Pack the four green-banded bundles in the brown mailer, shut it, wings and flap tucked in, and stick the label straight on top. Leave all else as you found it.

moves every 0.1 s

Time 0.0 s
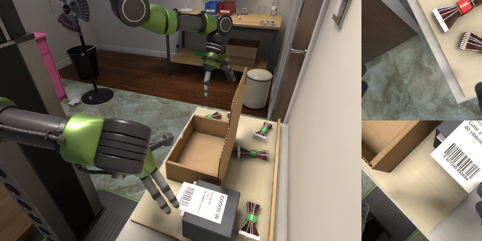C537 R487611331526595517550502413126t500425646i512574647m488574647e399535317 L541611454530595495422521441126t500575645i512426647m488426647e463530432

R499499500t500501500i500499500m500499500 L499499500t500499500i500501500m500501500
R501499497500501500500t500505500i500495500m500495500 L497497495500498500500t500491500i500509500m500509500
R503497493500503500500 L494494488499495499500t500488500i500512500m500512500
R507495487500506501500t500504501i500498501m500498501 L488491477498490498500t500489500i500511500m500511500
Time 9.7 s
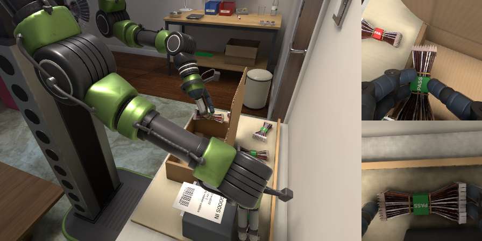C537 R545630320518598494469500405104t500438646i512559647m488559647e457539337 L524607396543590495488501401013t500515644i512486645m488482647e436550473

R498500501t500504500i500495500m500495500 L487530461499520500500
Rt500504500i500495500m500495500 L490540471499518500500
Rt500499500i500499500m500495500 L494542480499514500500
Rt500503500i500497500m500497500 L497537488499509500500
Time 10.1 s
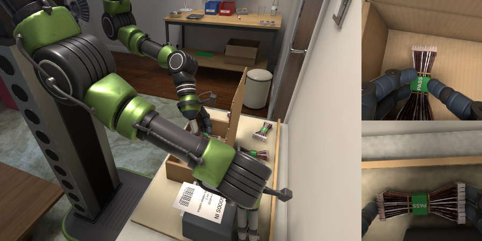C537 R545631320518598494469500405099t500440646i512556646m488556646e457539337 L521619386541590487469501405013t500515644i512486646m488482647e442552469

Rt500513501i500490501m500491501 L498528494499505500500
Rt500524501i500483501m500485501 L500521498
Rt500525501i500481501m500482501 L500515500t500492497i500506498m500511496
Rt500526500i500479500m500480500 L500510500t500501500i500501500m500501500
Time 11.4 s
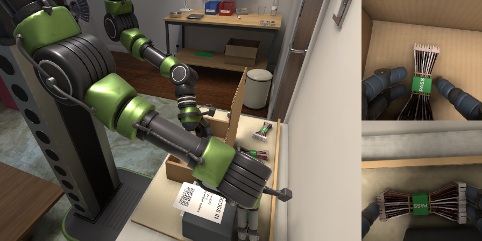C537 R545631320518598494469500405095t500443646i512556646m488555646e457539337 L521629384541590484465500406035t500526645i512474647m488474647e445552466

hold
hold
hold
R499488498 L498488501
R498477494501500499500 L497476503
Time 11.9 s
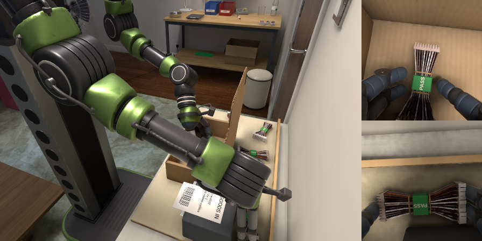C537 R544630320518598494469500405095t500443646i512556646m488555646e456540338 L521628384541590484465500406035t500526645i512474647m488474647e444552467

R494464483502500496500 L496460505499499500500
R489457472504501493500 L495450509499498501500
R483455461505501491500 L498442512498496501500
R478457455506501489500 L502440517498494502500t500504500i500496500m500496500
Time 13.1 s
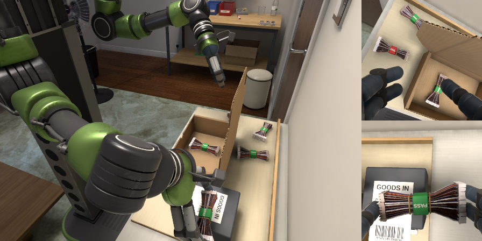C537 R511601308541591497479506402095t500443646i512556646m488555646e420552350 L535581411535592481499480402045t500532645i512469647m488470647e435551465

R472494561492489506500 L548492541490486509500
R480490563493487507500 L551502535491486510500
R489485563495486508500 L553515523492485511500
R497482563497485508500 L551528510494483511500
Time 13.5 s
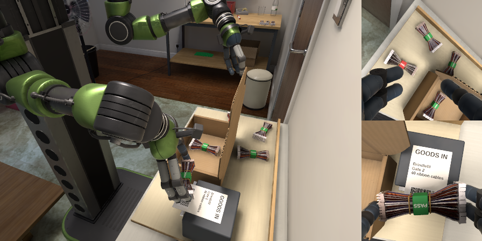C537 R503598330534594493493495400095t500443646i512556646m488555646e409553359 L553581424528593475518469407045t500532645i512469647m488470647e450553460

R506483563500484508500 L546538495497482510500
R512487563501483508500 L539544485499481509500
R518500560503482508500 L532548476500481508500
R521516555503483507500 L527549471501481507500
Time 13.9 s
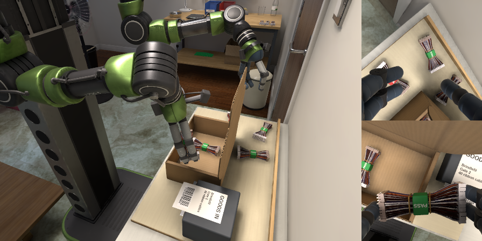C537 R506594352526597498513494401095t500443646i512556646m488555646e412553357 L568595421521595477543470415045t500532645i512469647m488470647e463552458

R521534544504486506500 L523550469500482506500
R518548533503490504500 L518548469500483505500
R513554521503493503500 L512541473499486504500
R509553514 L507531478499489502500
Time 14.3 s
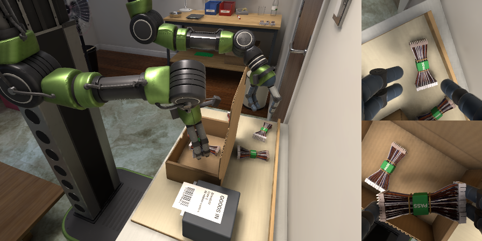C537 R513609365519598504527499404095t500443646i512556646m488555646e421552356 L576612411517597481561474425045t500532645i512469647m488470647e472551455

R506544507501498501500 L502518486
R503535504
R501526502
R500521501
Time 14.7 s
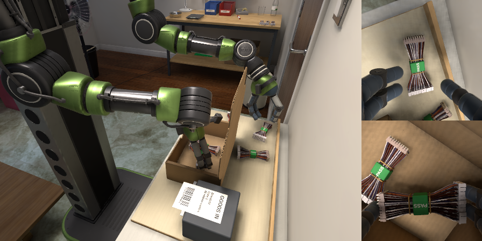C537 R515622367518598505529500404095t500443646i512556646m488555646e425552355 L577617407518597481566474429045t500532645i512469647m488470647e473550454

R500517501 L499500500500500500500
R501515500t500518501i500484501m500484501
R500511500t500506501i500495501m500495501
Rt500499500i500501500m500501500
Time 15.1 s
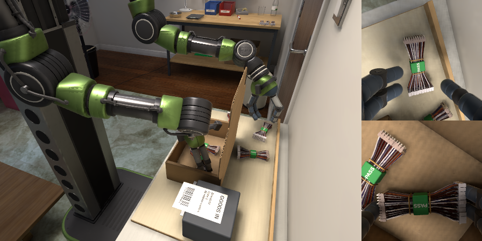C537 R515628367518598505529500404096t500443646i512556646m488555647e427552355 L577617407518597481566474429045t500532645i512469647m488470647e474550453

Rt500498500i500502500m500502500
Rt500497500i500503500m500503500
Rt500496500i500504500m500504500
Rt500493500i500506500m500507500
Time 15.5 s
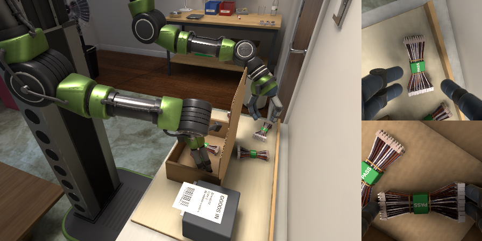C537 R515629367518598505529500404103t500439646i512560647m488559647e427552355 L577617407518597481566474429045t500532645i512469647m488470647e474550454

R499500500t500495500
hold
hold
R499489500500498499500t500504500i500497500m500497500 L500506501500499500500
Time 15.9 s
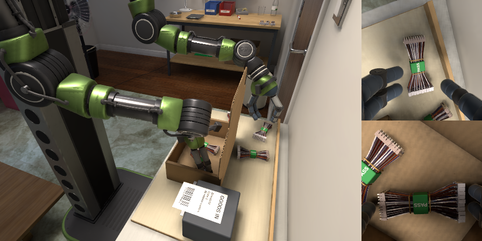C537 R515629367518598505529500404113t500434646i512564647m488564647e427552355 L577617407518597481566474429045t500532645i512469647m488470647e474550453

R498478500499497497500t500506501i500496501m500496501 L501513501
R497466500497493493500t500503500i500498500m500497500 L501520501500498500500
R496459500496490490500t500506501i500495501m500495501 L500522501
R496456500495487487500t500512501i500490501m500490501 L499522501
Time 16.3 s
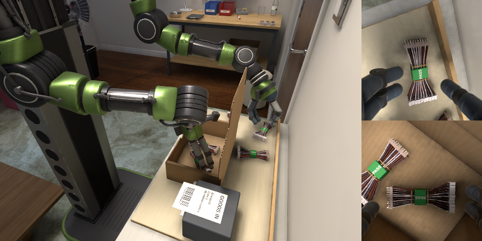C537 R515619367524597504536495407104t500439646i512560647m488560647e422552356 L577623407518597482567474430045t500532645i512469647m488470647e476549453

R496457500494486486500t500502500i500499500m500499500 L499520501t500496500i500505500m500504500
R497460500493486485500t500507500i500494500m500494500 L499514500t500495500i500506500m500505500
R497461500493486485500t500502499i500497499m500497499 L499508500t500495500i500506500m500505500
R497461499494487485500t500509499i500491499m500491499 L499503500t500495500i500506500m500505500
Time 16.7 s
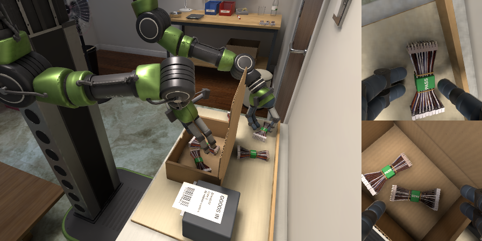C537 R514605367541591503549481415089t500448646i512553647m488553647e414553357 L577629408518597482567474430036t500527645i512474647m488474647e478549452

R496460498494487485500t500509499i500490499m500490499 L499501500t500495500i500506500m500505500
R495457498494487485500t500510500i500489500m500489500 L499501500t500495500i500506500m500505500
R495454498493487484500t500511500i500488500m500488500 Lt500495500i500506500m500505500
R496450497493488484500t500512500i500488500m500488500 L499501500t500501500i500506500m500505500
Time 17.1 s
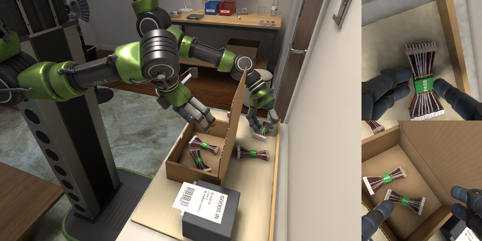C537 R513589366557582504557465426065t500459646i512541647m488541647e407553357 L577630408518597482567474430025t500522645i512481647m488479647e478549452

R496447495493489483500t500507500i500493500m500493500 Lt500501500i500501499m500505500
R499443492493489483500t500510498i500493499m500493499 Lm500505500
R503443490492489484500t500503500i500497500m500497500 L499500500m500505500
R512448485491488485500t500506499i500495500m500495500 Lm500505500
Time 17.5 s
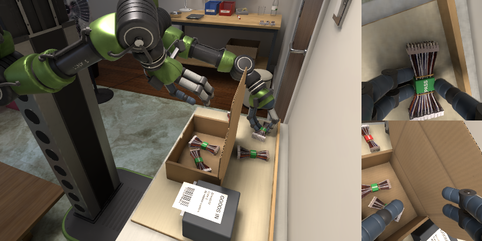C537 R513572364570571507558450436047t500469645i512533646m488533646e403552358 L577630408518597482567474430023t500523646i512482646m488484647e478549452

R521457481491487486500t500512497i500490498m500490498 Lm500505500
R531470476491486488500t500502500i500498500m500498500 Lm500506500
R536481473491486490500t500495501m500502500 Lt500492498i500505499m500505498
R533490474493488492500i500504501m500504501 Lt500484494i500511496m500510495
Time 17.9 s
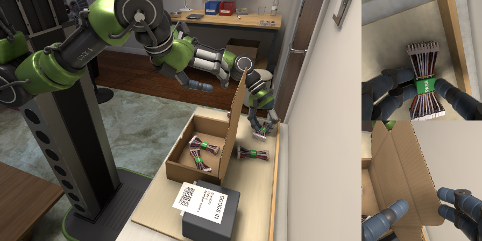C537 R523557356580559513557433453037t500473645i512528646m488528646e414553356 L577630408518597482567474430021t500523646i512483646m488489647e478549452

R525494478495491493500 Lt500478490i500515494m500515492
R514497487497495495500 Lt500480492
Li500514495m500517493
R500499499
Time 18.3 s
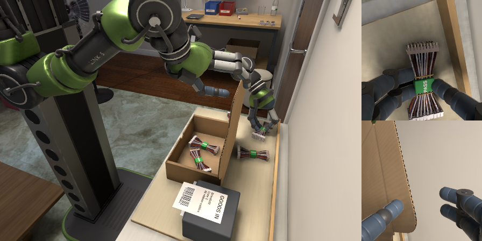C537 R530556351582555517557427461044t500469645i512530646m488530646e420552354 L577630407518597482567474430017t500520644i512484646m488488647e478549452

Lm500517492
hold
hold
hold
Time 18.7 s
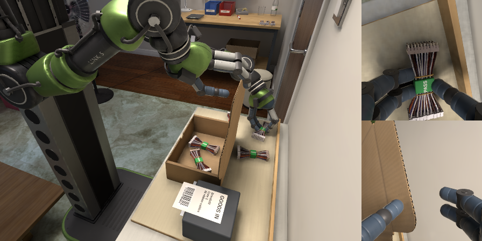C537 R530556351582554517556427461044t500469645i512530646m488530646e420552355 L577630408518597482567474430017t500520644i512484646m488488646e478549452

hold
hold
R499500500
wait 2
L496490505499501500500
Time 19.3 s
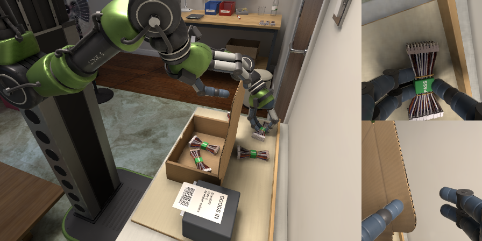C537 R530556351582554517556427461044t500469645i512530646m488530646e420552354 L577630408518597482567474430017t500520644i512484646m488488646e478549452

L492480511497502500500
L482474524495506500500
L471473534493510500500
L460474541491514500500
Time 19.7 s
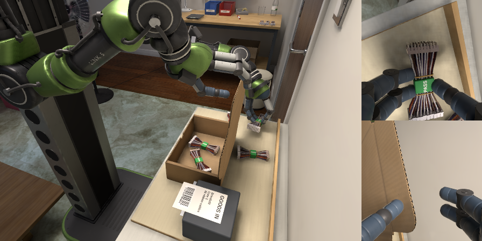C537 R530556351582554517556427461044t500469645i512530646m488530646e420552355 L572623414517596476563471428017t500520644i512484646m488488646e470551456

L453473539491515499500
L448471530492516497500
L445468518494515495500
L444467501496515494500
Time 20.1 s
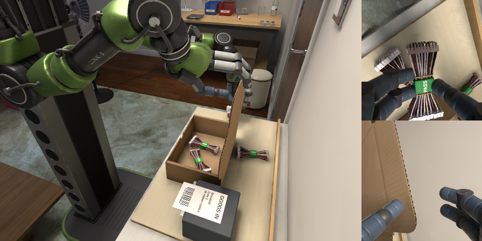C537 R530556351582554517556427461044t500469645i512530646m488530646e420552355 L555613425514592464548462421017t500520644i512484646m488488646e453553460

L444468485499515493500
L447475469502516493500
L452483457503515493500
L458493448504514494500
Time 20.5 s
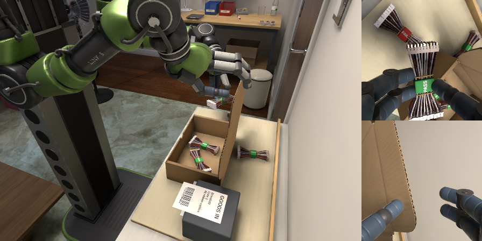C537 R530556351582554517556427461044t500469645i512530646m488530646e420552354 L536604416516591463529459413017t500520644i512484646m488488646e437552461

L463500443505514495500
L467506440506513495500
L471510439506512496500
L474515438506512496500
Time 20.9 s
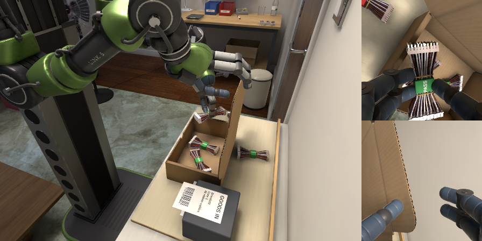C537 R530556351582555517556427461044t500469645i512530646m488530646e421552354 L525605396516593467513465407017t500520644i512484646m488488646e436551467

L476519439505512497500i500515494m500518492
L479523443505511497500
L482525450504509498500
L487525461504506499500
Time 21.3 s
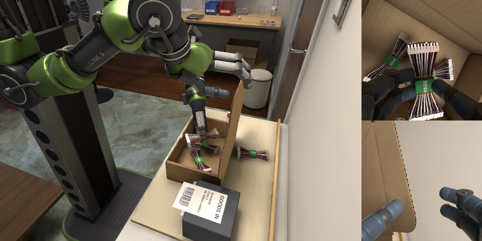C537 R530556351582555517556427461044t500469645i512530646m488530646e420552354 L518612378515595472500471404017t500520644i512484646m488488646e445552466

L491523472502504499500
L495520483501503500500
L497517491t500486496i500511496m500514494
L499511495500501500500t500495499i500504499m500505498
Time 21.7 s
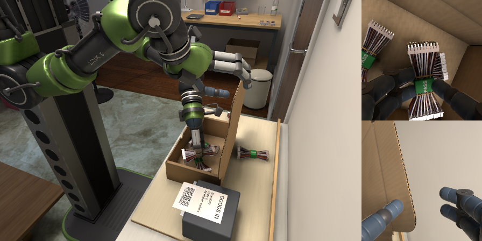C537 R530556351582554517556427461044t500469645i512530646m488530646e420552354 L515620368515595474495474403017t500520644i512484646m488488646e450553461

L499507498t500501500i500499500m500499500
L499502500t500502499i500498500m500498500
Lt500503500i500497500m500497500
Lt500503500i500496500m500496500
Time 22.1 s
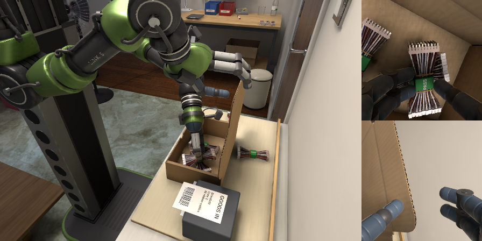C537 R530556351582554517556427461044t500469645i512530646m488530646e420552354 L515622368514595474494474404022t500523644i512482646m488486647e451553461

Lt500504501i500493501m500489500
Lt500502501m500490500
hold
Li500498500
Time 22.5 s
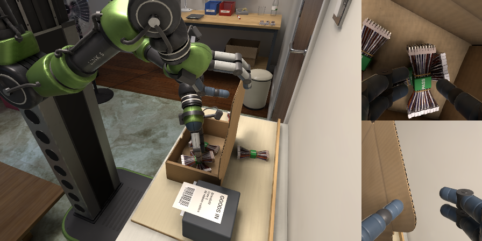C537 R530556351582554517556427461044t500469645i512530646m488530646e420552354 L515622368514595474494474404033t500526645i512476647m488476647e451553461

hold
Li500499500
hold
hold
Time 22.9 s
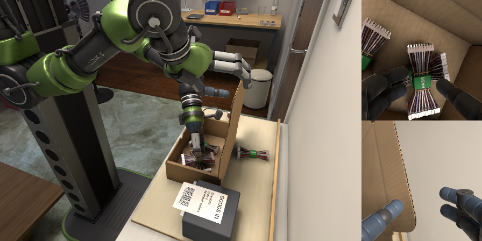C537 R530556351582554517556427461044t500469645i512530646m488530646e420552354 L515622368514595474494474404034t500526645i512475647m488475647e451553461

L498488502500500499500
L498476506
L501464516500499498500
R499500501 L507461528500499497500
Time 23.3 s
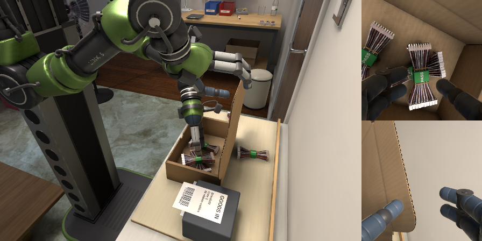C537 R530556351582554517556427461044t500469645i512530646m488530646e420552354 L515616369516595474494474404035t500526645i512475647m488475647e449553463

R499507501 L513466543500499497500
R499517501 L518474554500499497500t500504500i500496500m500496500
R499526500 L521482561500499497500t500505500i500495500m500495500
R499531500 L524485562499499497500
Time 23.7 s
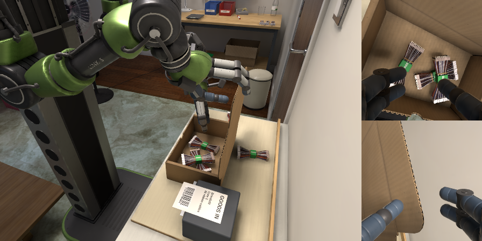C537 R530561351582555517556427461044t500469645i512530646m488530646e418553355 L521605387519594473494474404040t500529646i512472647m488472647e440552468

R499530500 L526485562
R499526500 L528485561499499498500t500501500
R499517500 L531485560499500499500i500499500
R498508501 L535486558498501501500
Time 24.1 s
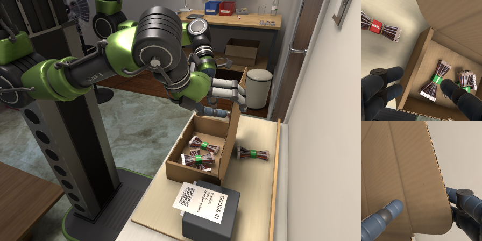C537 R530571351582554517556427461044t500469645i512530646m488530646e415553356 L530600408522593471494472404044t500531646i512470647m488470647e436551464

R494501503499501500500 L541487554497502503500
R488499505498502499500 L545490549496502505500
R479500509496504498500 L547494540496503506500
R470503513494505497500 L546499528496505507500
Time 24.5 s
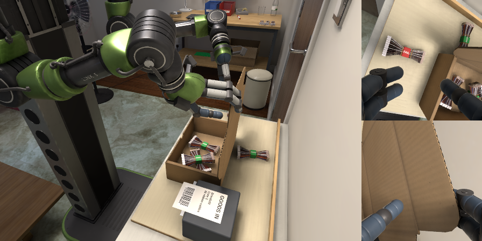C537 R527571352583554514555426462044t500469645i512530646m488530646e410553357 L545597425516593466493467406045t500531646i512470647m488470647e451553460

R464507516493506496500 L542503509497507507500
R463512516493507495500 L536506492498508506500
R465515515493508495500 L527509477501508504500
R468517514493508495500i500499500 L519512468503508501500
